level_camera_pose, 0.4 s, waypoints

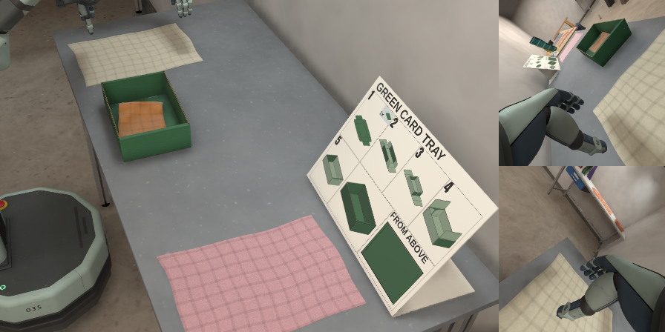R -451 846 1508, 0 100 0, -40 0 92, 70, tips 13 -2 105, 17 81 105, 4 81 105, -11 81 102. L -201 845 1614, 1 100 0, -41 1 91, 70, tips 12 2 104, 18 -81 105, 4 -80 105, -10 -82 102. Base. Camera 982, 1 68 73, 100 -2 0
R387712627500600500460500592070t500500500i500500500m500500500r500500500 L450711654501600500459501591070t500500500i500500500m500500500r500500500 B500500500

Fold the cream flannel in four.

R388712626500600501460499592071m500501500 L450711653501600500459501591070t500501500r500501500 B492517500
